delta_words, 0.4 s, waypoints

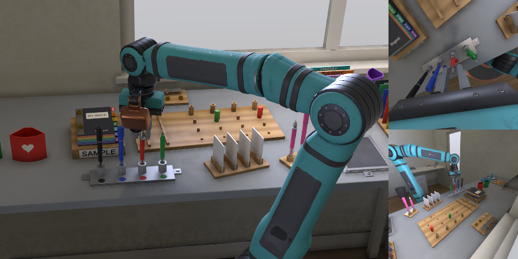R -109 914 1462, 0 100 -1, 99 0 -14, 20. Camera 1047, 2 52 85, 100 -3 0

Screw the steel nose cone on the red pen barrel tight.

R right 0 tipaway 0 close 5
